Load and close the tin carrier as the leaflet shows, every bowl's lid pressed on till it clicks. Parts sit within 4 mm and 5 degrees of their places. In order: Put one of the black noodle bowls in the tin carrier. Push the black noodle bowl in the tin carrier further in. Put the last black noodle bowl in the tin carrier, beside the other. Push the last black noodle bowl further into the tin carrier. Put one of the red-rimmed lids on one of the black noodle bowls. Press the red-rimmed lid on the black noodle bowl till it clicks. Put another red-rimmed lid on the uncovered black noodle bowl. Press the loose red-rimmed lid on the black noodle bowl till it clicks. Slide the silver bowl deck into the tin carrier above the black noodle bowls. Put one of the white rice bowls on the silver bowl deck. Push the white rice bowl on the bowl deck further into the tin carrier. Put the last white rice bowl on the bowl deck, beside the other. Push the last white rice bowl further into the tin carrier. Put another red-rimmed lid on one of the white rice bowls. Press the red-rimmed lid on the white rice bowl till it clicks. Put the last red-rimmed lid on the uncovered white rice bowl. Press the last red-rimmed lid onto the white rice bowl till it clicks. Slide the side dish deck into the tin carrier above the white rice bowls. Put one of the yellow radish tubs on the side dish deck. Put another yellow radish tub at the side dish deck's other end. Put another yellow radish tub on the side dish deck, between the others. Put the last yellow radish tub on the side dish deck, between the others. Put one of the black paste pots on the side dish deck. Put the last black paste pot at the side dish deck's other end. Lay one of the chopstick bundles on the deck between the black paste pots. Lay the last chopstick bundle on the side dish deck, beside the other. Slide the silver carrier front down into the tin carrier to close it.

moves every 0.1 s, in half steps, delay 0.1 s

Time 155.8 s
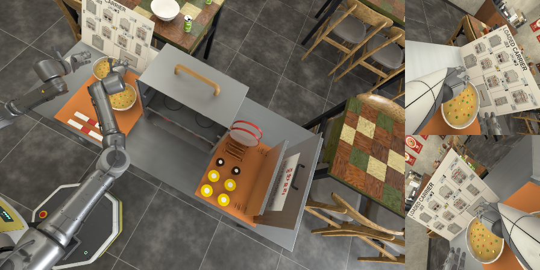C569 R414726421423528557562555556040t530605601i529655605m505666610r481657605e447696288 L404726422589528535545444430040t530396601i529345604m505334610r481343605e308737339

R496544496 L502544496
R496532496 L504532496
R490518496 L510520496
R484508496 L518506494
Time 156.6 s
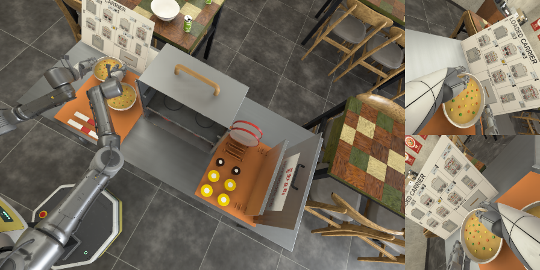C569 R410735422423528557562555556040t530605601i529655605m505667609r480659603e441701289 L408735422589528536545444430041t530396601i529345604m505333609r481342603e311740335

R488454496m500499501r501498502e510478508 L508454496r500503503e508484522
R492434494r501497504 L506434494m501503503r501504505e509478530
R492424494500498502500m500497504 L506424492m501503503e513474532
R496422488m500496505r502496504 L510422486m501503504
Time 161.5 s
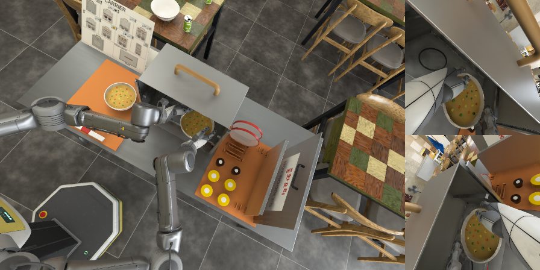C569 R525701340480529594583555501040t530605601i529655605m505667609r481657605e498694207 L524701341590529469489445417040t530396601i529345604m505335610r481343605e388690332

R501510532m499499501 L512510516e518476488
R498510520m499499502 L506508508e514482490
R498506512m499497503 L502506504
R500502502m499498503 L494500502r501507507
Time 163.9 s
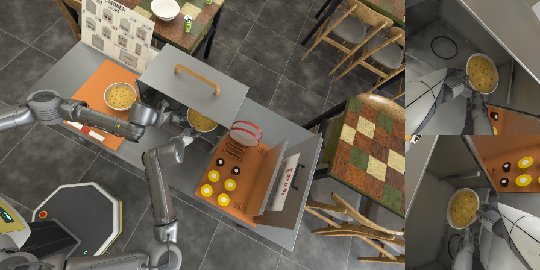C569 R511708341476537590573568492038t530605601i528656604m504663614r481656605e497695212 L518708332583537458493432427040t530396601i529344603m504334610r481343605e386687336

R516496516 L516496514i501501501
R514498512 L512498512
R510496510 L508496508
R502496504 Li501501501
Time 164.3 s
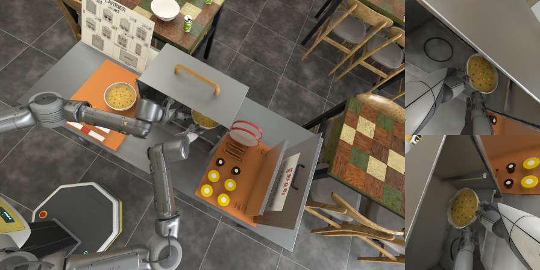C569 R515708345476537590573568492038t530605601i529655604m504663614r481656605e497694216 L523708336583537458493432427040t530396601i529345604m504334610r481343605e390684332

R494496498 L494496498
R484498490 L484498490
R476496482e502500486 L474498482
R474496480e502498486 L472498481
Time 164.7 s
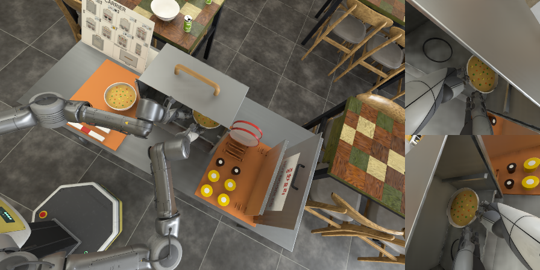C569 R515708345476537590573568492038t530605601i529655604m504663614r481656605e497694216 L523708336583537458493432427040t530396601i529345605m504334610r481343605e390684332

R478496484 L478496484
R486500492 L486498492i499500500
hold
hold
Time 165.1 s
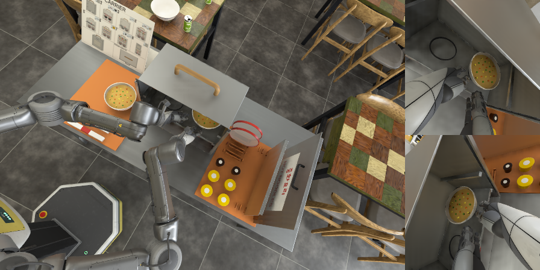C569 R511708342476537590573567492038t530605601i529655605m504663614r481656605e497694213 L518708333583537459493433426039t530396601i530346605m504334610r481343605e387687335

hold
R496496498
hold
R496496500
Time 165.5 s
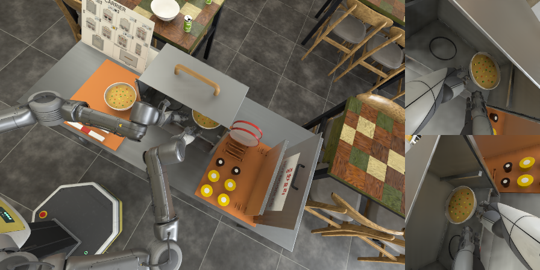C569 R511708342476537590573568492038t530605601i529655605m504663614r481656605e497694213 L519708333583537458493433426039t530396601i529346605m504334610r481343605e387688335

R494496502 L494498500
hold
hold
hold
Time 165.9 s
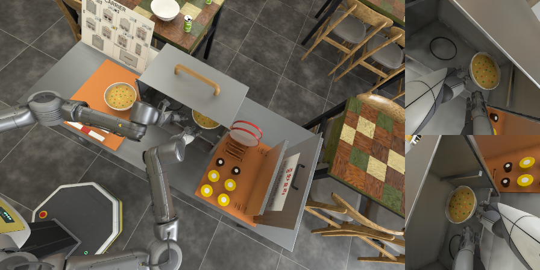C569 R511708342476537590573568492038t530605601i529655605m504663614r481656605e497694213 L518708333583537458493433426039t530396601i529346605m504334610r481343605e386688335

R488496488 L486496488e496498506
R478492474 L476492474
R469486455 L465486457
R467478439502498498500 L461480443500498498500
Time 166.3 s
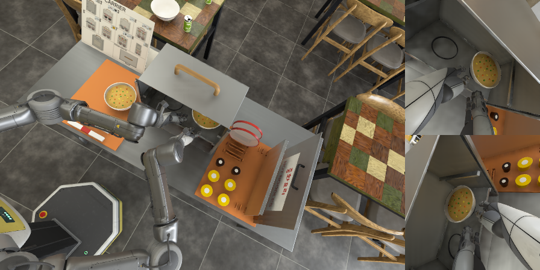C569 R509708340476537590573568492038t530605601i529655605m504663614r481656605e497694211 L516708331583537459493433426039t530396601i529346605m504334610r481343605e385688337

R481474428504492496500 L463474441504492496500
R501472424508486492500e502468410 L469472449508486494500e498516494
R523470424512478490500 L475470460512478490500e504512488
R537470425514474488500 L475470470514474486500e508518480
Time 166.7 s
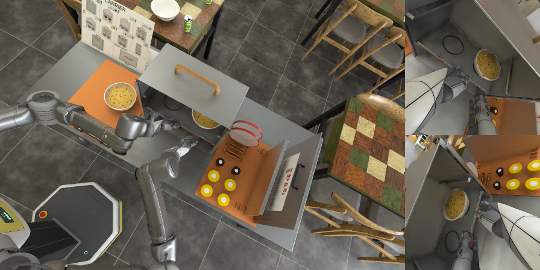C569 R505703326473535590576565497038t530605601i529655605m504663614r481656605e498691196 L509703320586536465496435424039t530396601i529346605m504334610r481343605e382693338

R535472433514474488500 L474472480514472484500e507534468
R521476448514478488500 L464478491512474486500e501552462
R486484478510484490500 L446486509508480490500e484556480
R450494509506490494500 L427494529504486494500e460554507
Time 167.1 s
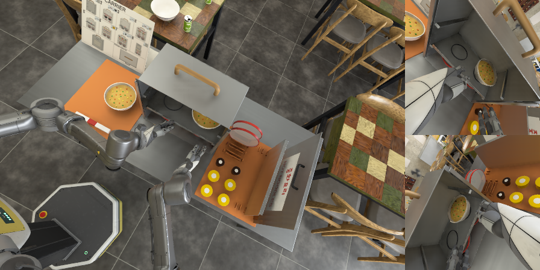C569 R512698313461529587580558517038t530605601i529655605m504663614r481656605e496681177 L504698317594530485505443418039t530396601i529346605m504334610r481343605e383699333

R421502535502494498500 L411502546e442566515
R403508550 L401508554
R397510554500498500500 L399512556500498498500
R397508556 L399510554e415538540
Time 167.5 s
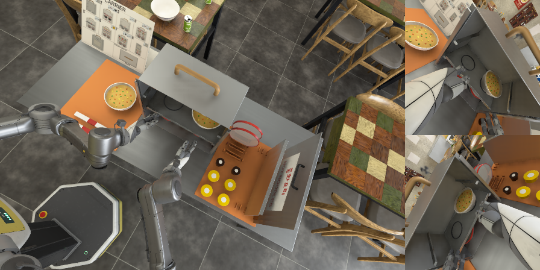C569 R498698318457528586580556522038t530605601i529655605m504663614r481656605e496688182 L487698325595528491509444417039t530396601i529346605m504334610r481343605e372712336

R397510554 L399510554e414544526
R399508554 L399508554e418556507
R399508554500498500500 L399510554500498500500e424570483
R397508554e470568599 L397510556e425574467
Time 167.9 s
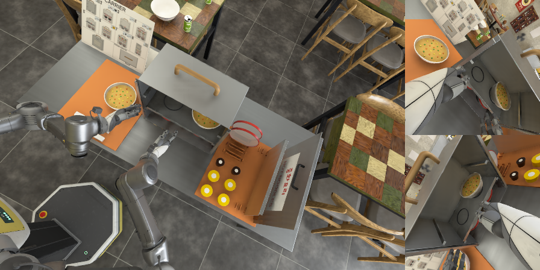C569 R477700329457528586580555522038t530605601i529655605m504663614r481656605e494701198 L467700335596528491509444417039t530396601i529346605m504334610r481343605e354722341

R397510554e452580605 L397512556e420558479
R397510554502498500500e434590607 L397512556e410536502
R399510556e420586607 L397510556500498500500e402520516
R399510554e416572604 L397510556e400514516
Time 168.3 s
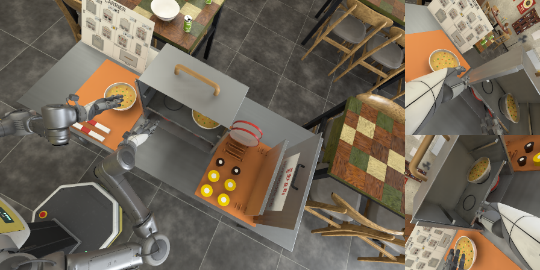C569 R457702340456528585580555523038t530605601i529655605m504663614r481656605e485716219 L446703347596528492509444417039t530396601i529346605m504334610r481343605e337734337

R397508554e412560600 L399510554e396510512
R397510554500498500500e410548592 L399510552e392504508
R399508554 L399508552502498500500e390500504
R399510552e413528578 L399510552e388496500
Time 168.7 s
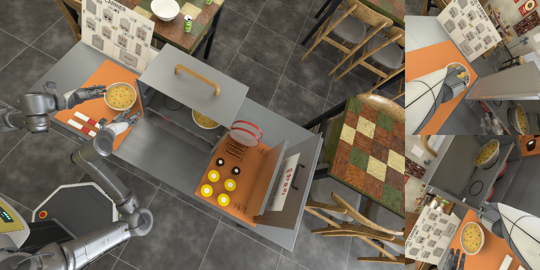C569 R436705351455528585580555524038t530605601i529655605m504663614r481656605e467729239 L426705358596528493510444418039t530396601i529346605m504334610r481343605e316736340

R401510552e403528572 L401510552500498500500e388492496
R401510552e411516566 L401510552e390486490
R403508550e429500561 L401508552e392482486
R409508548500498500500e441494555 L407508548e398480482
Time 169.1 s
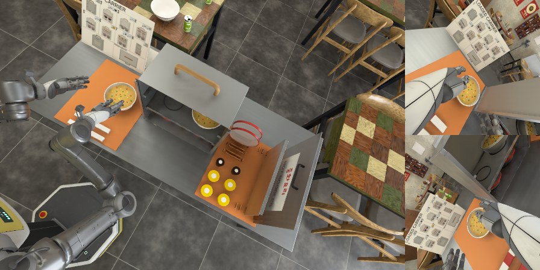C569 R415707363455528585580555524038t530605601i529655605m504663614r481656605e449734254 L405707369596528494511444418039t530396601i529346605m504334610r481343605e292734338

R427508537e451494543 L427506537e420480483
R448504525e465494529 L446504527
R472502511e482496516 L472502513
R492498502
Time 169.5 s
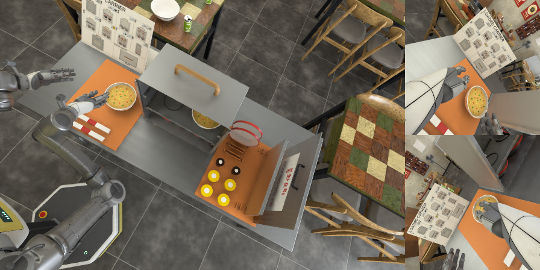C569 R399709371454528584580555525038t530605601i529655605m504663614r481656605e438733263 L388709378596527494511444418039t530396601i529346605m504334610r481343605e274730335

hold
hold
L500498498500498500500
hold
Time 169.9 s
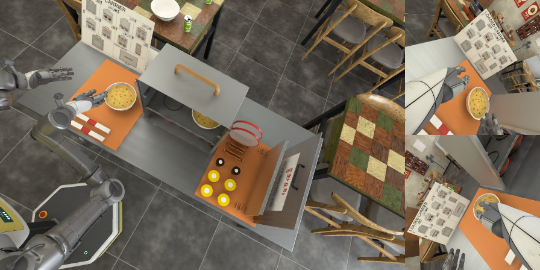C569 R398709372454528584579555525038t530605601i529655605m504663614r481656605e438733264 L388709378596528494511444418039t530396601i529346605m504334610r481343605e273730334

R502500496
R504500496
hold
hold
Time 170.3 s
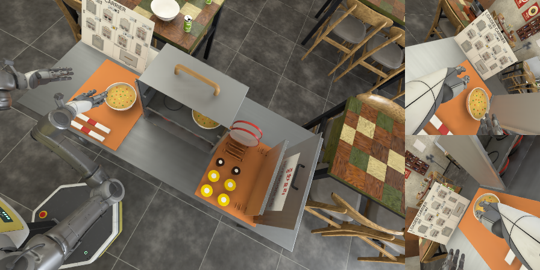C569 R398709372454528584580555525038t530605601i529655605m504663614r481656605e438733264 L387709379596528495512444418039t530396601i529346605m504334610r481343605e273730334

hold
B500498501
B499490506
B498479512
B498468519
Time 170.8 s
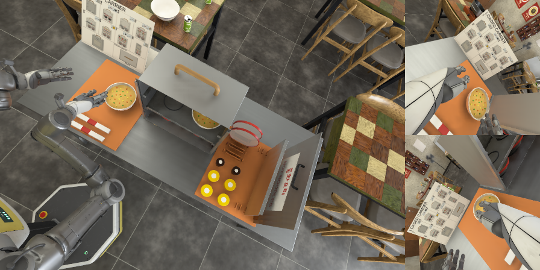C569 R398709372453529584579555525038t530605601i529655605m504663614r481656605e439733263 L387710378596527495512444418039t530396601i529346605m504334610r481343605e274730333

B498458524
B497449529
B497441534
B497436538
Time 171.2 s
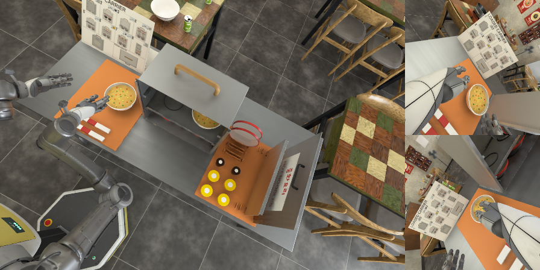C569 R402709364448528581578555531038t530605601i529655605m504663614r481656605e449733259 L390709370596528502517444419039t530396601i529346605m504334610r481343605e280731318

B497432539
B496430540
B496429541
B497431540
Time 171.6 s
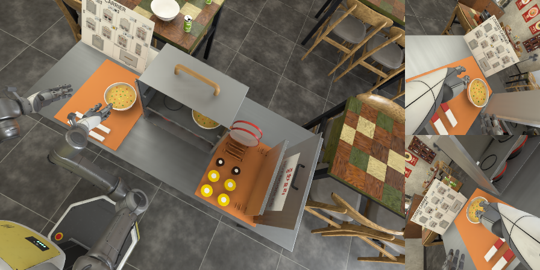C569 R407709352439528574574555539038t530605601i529655605m504663614r481656605e466733253 L395709356595528512526444421039t530396601i529346605m504334610r481343605e291730292

B497434538
B497440534
B497447530
B497456525
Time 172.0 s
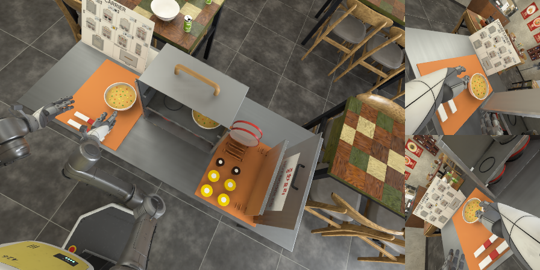C569 R415709340432528567569555547038t530605601i529655605m504663614r481656605e483733249 L402709344593528523535444425039t530396601i529346605m504334610r481343605e305730268

B498467520
B499477514
B499488507
hold
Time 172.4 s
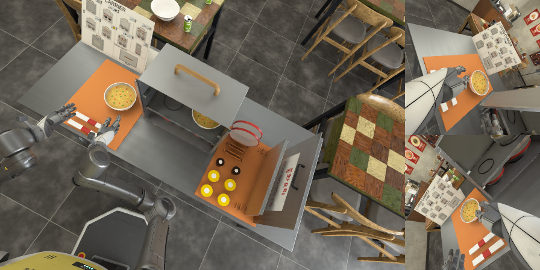C569 R419709334428528563566555551038t530605601i529655605m504663614r481656605e493733247 L407709337592528528539444427039t530396601i529346605m504334610r481343605e314730256

hold
hold
hold
hold
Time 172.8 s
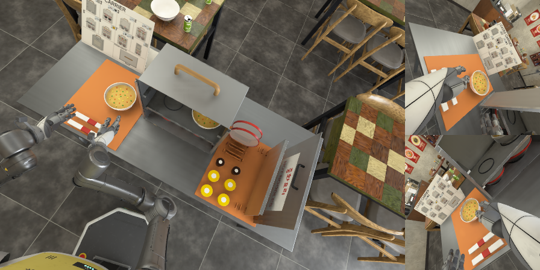C569 R419709334427528563566555551038t530605601i529655605m504663614r481656605e494733247 L406709337592527529539444427039t530396601i529346605m504334610r481343605e315730255

hold
hold
hold
R508502516 L508502516
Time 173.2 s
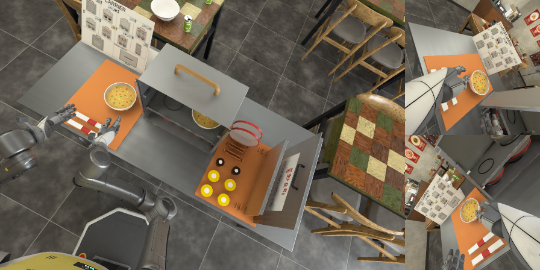C569 R419709334427528563566555551038t530605601i529655605m504663614r481656605e494733247 L407709337592528529540444427039t530396601i529346605m504334610r481343605e315730256

R517506536 L517506536
R525512562e512482516 L527512560
R529516577e514476524 L533516577
R534516587e512472526 L536516587
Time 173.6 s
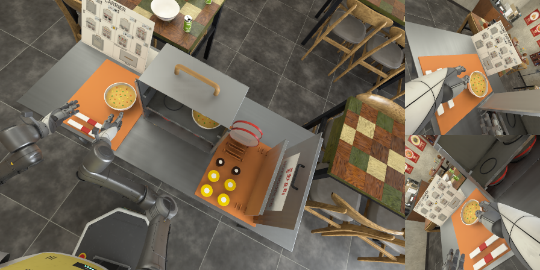C569 R421711341427528563566555551038t530605601i529655605m504663614r481656605e495731249 L409711344592528528539444427039t530396601i529346605m504334610r481343605e318730260

R536516587500502502500e509470528 L534516589
R536516587e505468530 L534516587500500500500
R538516587e501466532 L534518587
R538516587e497462532 L536516587
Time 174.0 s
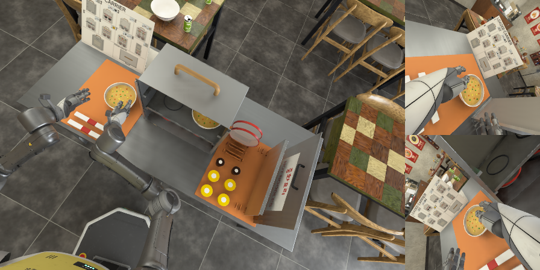C569 R428715360427528563565556551038t530605601i529655605m504663614r481656605e497725254 L416715363592527527539444427039t530396601i529346605m504334610r481343605e327729271

R536516583e493460532 L534516583
R527512566e491466528 L527512566
R521506546 L519508546
R512500522 L508502524502498502500
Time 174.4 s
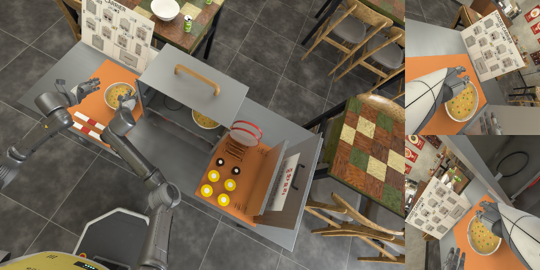C569 R434719378427528563565556551038t530605601i529655605m504663614r481656605e496718260 L423719380592527527538444427039t530396601i529346605m504334610r481343605e337725281

R506498508 L504498508
hold
hold
hold
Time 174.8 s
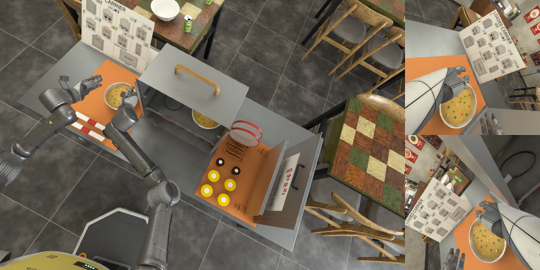C569 R436719381427528563566556551038t530605601i529655605m504663614r481656605e496716262 L424719384592528528539445426039t530396601i529346605m504334610r481343605e340725283

hold
L502498498
R500506496 L502506498
R498518496 L506518496
R498536498 L508536496
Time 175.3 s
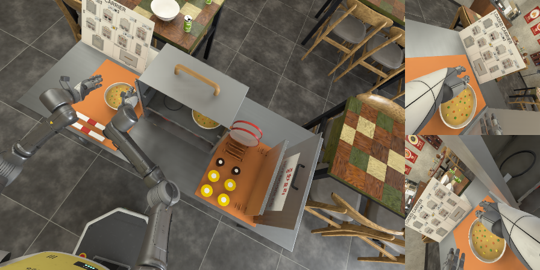C569 R436720381428528563566556551038t530605601i529655605m504663614r481656605e496716262 L424720384592528528539445426039t530396601i529346605m504334610r481343605e340725283

R498548498 L508550496498500500500
R498552498e488512490 L506554496
R498548498e490510492 L504550496
R498538498e488508494 L506538496
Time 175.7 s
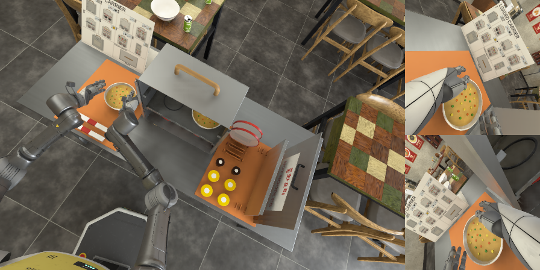C569 R435730382428528563566556551038t530605601i529655605m504663614r481656605e493720259 L425731384592528527539444427039t530396601i529346605m504334610r481343605e342729280

R494526498e484504498 L510524496
R488510498e482498504 L514510494
R480502500e478494506 L520502492
R480496502m500502497e478490510 L522498492
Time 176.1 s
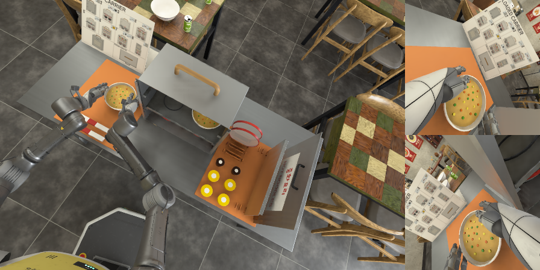C569 R433736382428528563566556551038t530605601i529655605m505664613r481656605e491721258 L427736383592528527539444427039t530396601i529346605m504334610r481343605e344731278

R480490502m500502498e482488510 L520492494
R484478500m499501498e488488510 L516478496m500501501
R486458498e496484512 L512458496r501503504
R492438496m500499501e502478516 L510438494m501501502
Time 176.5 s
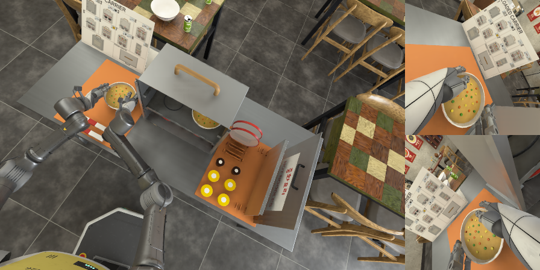C569 R431734383428529564567555550041t530605601i529655605m504669606r481657604e489720259 L429734383591529528540444428040t530396601i529346605m504333608r480340601e346732279

R492424496m500498502e504472520 L512424494m501502503r502505506
R494420490m500497502r501499501e508474518 L512420488
R494426478502496502500m500497503r501499502e514482512 L512426478m501504505r502506508
R497438454502494502500m500496503e528500497 L515438452502498496500m500504506r502506507
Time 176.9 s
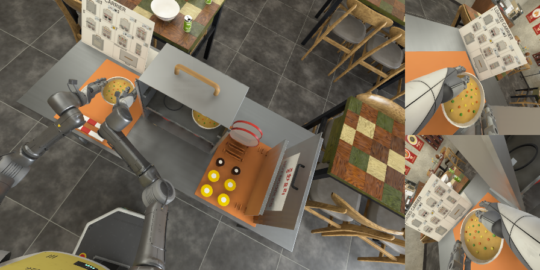C569 R431720382429529564567555550041t530605601i529655605m504669606r481657604e491716262 L429720382591529529541444428041t530396601i529346605m505332607r480341601e345727283

R501454426502490502500m501497502e540520479 L519454422502496496500m500505506r502508509e498514484
R504468402502486504500m500497502r500499501e547536465 L522468398500494498500m500504505e499528472
R504474390502484504500m500498501e551540457 L526474386500494498500m500505505r502506507e505534466
R506478388500484504500m500499500e551538455 L528478381500494496500m500503504r502506506e515538464
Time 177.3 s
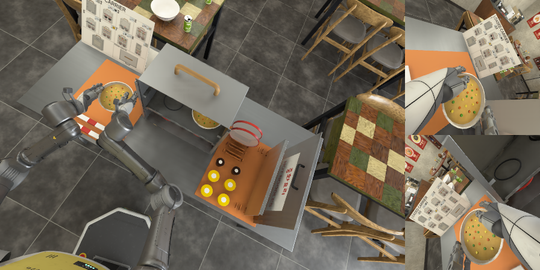C569 R433712366426529561565555553041t530605601i529655605m505669607r481658604e499720258 L431712366589530534545445430040t530396601i529346605m505333609r481344605e343729280

R510480390500484502500m500498500r500497503e549534453 L530480383500494496500m500503504e521536466
R522478398500486502500m500499499e555526455 L542476395500494496500m500504504e538530479
R540474411502486504500m501500498r501496505e563516457 L560474411500496496500m499504504r502506506e558520495
R565468431502488504500m500499500r502496505e575504461 L581468429500496496500e580510513
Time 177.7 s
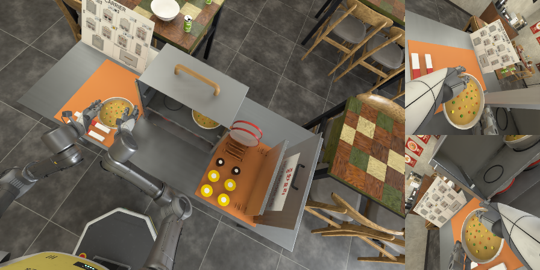C569 R437709345422529555561555557040t530605601i529655605m505668606r480659601e510727249 L436709345587529541550444434039t530396601i529346605m505334610r481345607e348737273

R585466446500488502500m500498504 L599464442500498498500m499503503e600498524
R595464460500488502500m500499503r502494507 L609462456502498498500
R599464468500488502500m500498504r502494507 L613464466502496498500r501505506
R598468486500488502500m500498503r502494507 L612470484500494498500
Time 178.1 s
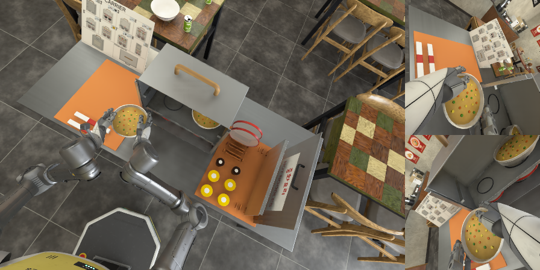C569 R456703335419529550557555561041t530605601i529655605m505669606r480659602e526727240 L455702335585529545553445436039t530396601i529346605m505335610r481345606e367737277

R596474510502484502500m500496505 L612476506500492496500r501505506
R595482532502482502500m499496506r502494507e570454479 L611482528500488496500r502503504e612470506
R593488544500482502500m499495506e562448489 L607486540502486496500
R581488543500484502500r502494508e546452497 L593488538502488496500
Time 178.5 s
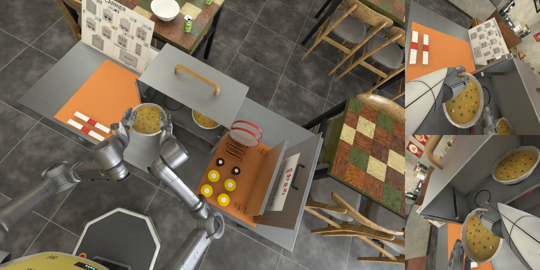C569 R477699338414529542551555566041t530605601i529655605m505669606r480658603e542720234 L476699338580530552558444441040t530396601i529346605m505334609r481343605e390732280

R557488533502488502500m499494507r502494508 L571490531502492496500m499504505
R530490519502492502500m499494506r502493508 L544490519502494496500
R506492508m499495506r502492509 L524492508m499505505
R494494500500496502500 Lm499505505r501505505
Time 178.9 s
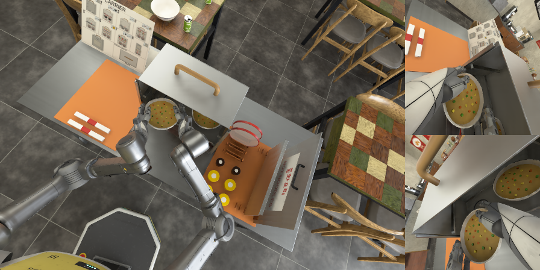C569 R490698345412529537547555569039t530605601i529655605m505665610r481657605e549712234 L488698345576529557563445445040t530396601i529346605m505333609r481342604e403725281

Lm498505505
Lm498505506r501505506
R488496498
hold
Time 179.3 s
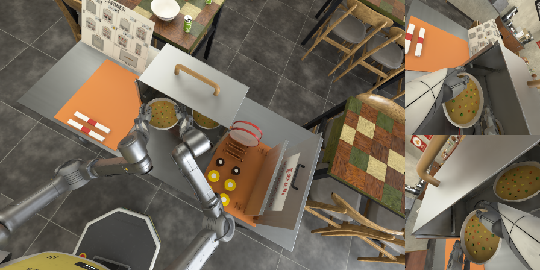C569 R490698345412529536547555569039t530605601i529655605m505665611r481656606e550711234 L489698345576529558563445445040t530396601i529346605m505333608r481343604e404725281

Rm498496503 Lm499506507
Lr502504505
R488496500 L508496502
R492500512m499496504r503494506 L512500516r502504504
